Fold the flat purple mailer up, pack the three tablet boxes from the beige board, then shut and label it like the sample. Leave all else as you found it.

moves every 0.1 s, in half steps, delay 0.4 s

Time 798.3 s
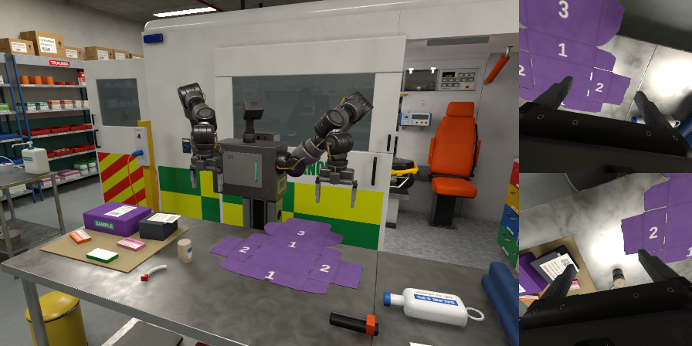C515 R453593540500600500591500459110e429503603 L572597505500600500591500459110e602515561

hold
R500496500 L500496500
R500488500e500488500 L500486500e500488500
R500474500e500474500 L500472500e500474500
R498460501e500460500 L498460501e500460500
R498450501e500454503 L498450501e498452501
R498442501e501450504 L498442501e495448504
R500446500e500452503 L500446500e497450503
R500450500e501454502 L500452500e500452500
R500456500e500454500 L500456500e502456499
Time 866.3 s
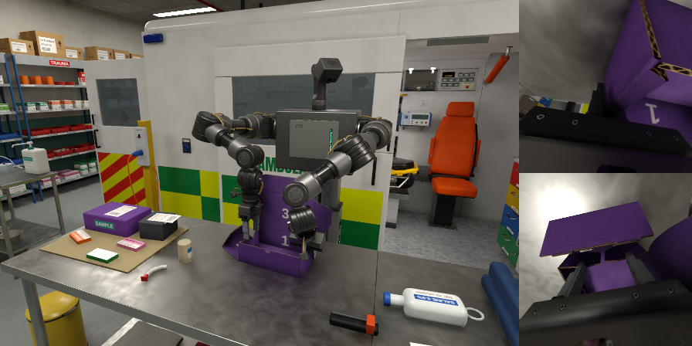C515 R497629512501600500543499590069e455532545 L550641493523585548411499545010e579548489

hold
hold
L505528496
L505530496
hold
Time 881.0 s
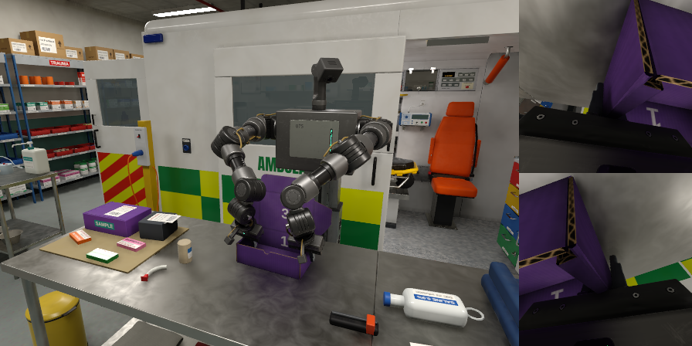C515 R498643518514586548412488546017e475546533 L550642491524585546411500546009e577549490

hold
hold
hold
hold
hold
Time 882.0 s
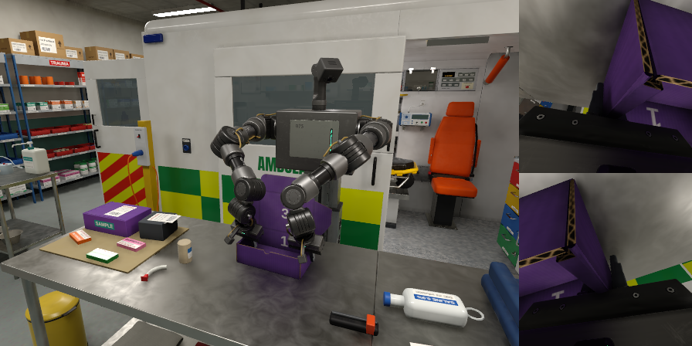C515 R497644517513588547412489547017e475546534 L550642492524585546411500546009e577549490

hold
R502520509512500490500
R506510508509498482500
R508500506508498478500
R508492506506500479491
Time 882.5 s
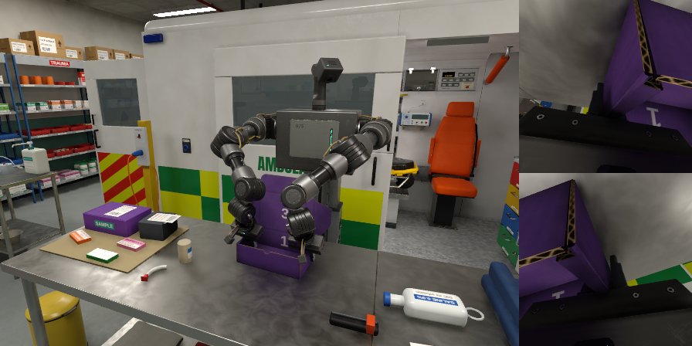C515 R497644517513588546412489547017e474546534 L550642492524585546411500546009e577549490

R504492505
R501496504505500493500 L502504499
hold
R501500502
hold
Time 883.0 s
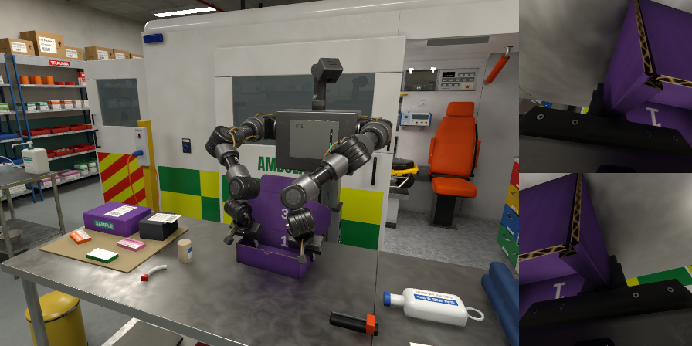C515 R499642517524586546411500546010e469546536 L550642491524585546411500546010e578549490

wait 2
R502470499500500500500 L501474502
R504438499 L503442500500500500500
R509404495499498498500 L508406501499498498500e530414477
R513390497500496500500 L514392507499496498500e539402478
R517382496500494500500 L520382509e544394484
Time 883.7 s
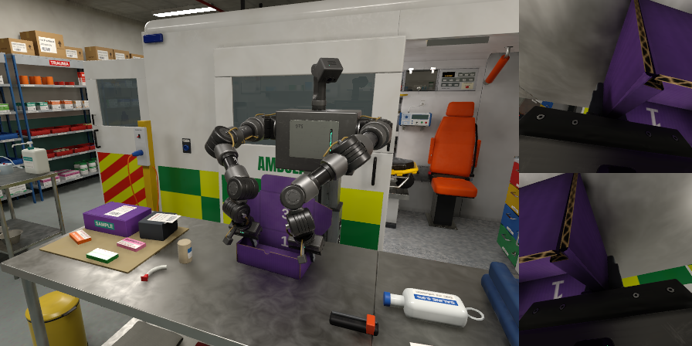C515 R499642518524585546411500546009e469546536 L550642491524585546411501546009e577549490

R520382496500494500500e514398507 L522384511500494500500e548400489
R523394496499492498500e522406508 L527396511502494499500e550412492
R523412496500492500500 L526416512502492499500e549424496
R517446496 L520448509
R509476498 L509476505
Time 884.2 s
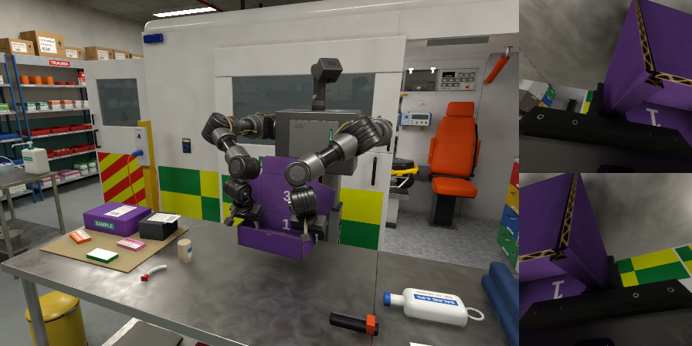C515 R501619517523585547410500544009e468526538 L552619492523586546410501544010e588526485

hold
hold
hold
B500500501
B500500506
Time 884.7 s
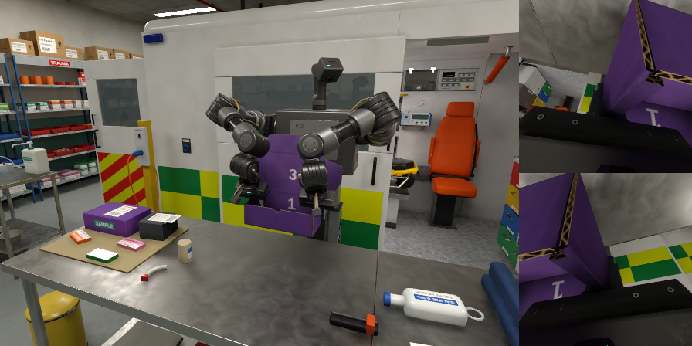C515 R505604517521585548409499540009e471517539 L557605494521586547408500540009e595516484

B500500513
B500500521
B500500527
R505498496 B500500534
B500500541
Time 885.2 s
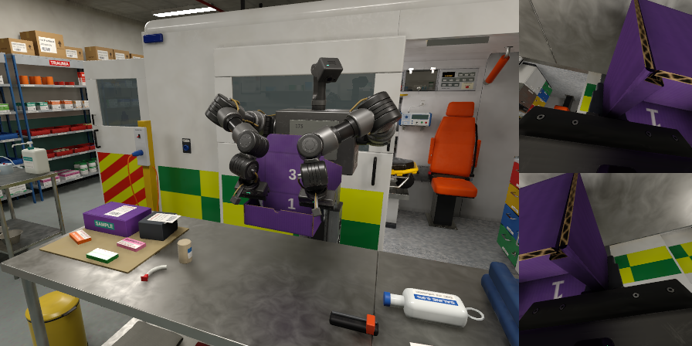C515 R505605517521585548408500540009e472517538 L557605494521586547408501540009e596515484

L501500502 B500500547
B500500553
L501500502 B500500559
B500500565
B500500569
